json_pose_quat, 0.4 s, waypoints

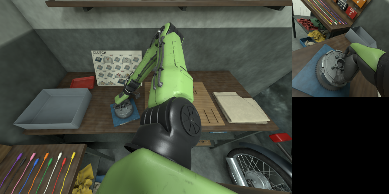R 381 -343 68, 0 0 -100, 72 70 0, 28, tips 17 17 107, 17 76 108, 6 44 68, -10 41 60. Base. Head -66 52. Camera 80 -69 665, 25 -56 -79, -91 -41 0
{"arm": {"position": [0.381, -0.343, 0.068], "rotation": [0.001, 0.389, 0.921, 0.000], "gripper": 0.028, "thumb": [0.017, 0.017, 0.107], "index": [0.017, 0.076, 0.108], "middle": [0.006, 0.044, 0.068], "ring": [-0.010, 0.041, 0.060]}, "base": [0.000, 0.000, 0.000], "head": [-1.153, 0.909]}

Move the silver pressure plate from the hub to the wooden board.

{"arm": {"position": [0.382, -0.343, 0.071], "rotation": [0.002, 0.336, 0.942, 0.000], "gripper": 0.027, "index": [0.016, 0.077, 0.108], "middle": [0.006, 0.044, 0.073], "ring": [-0.010, 0.040, 0.065]}}
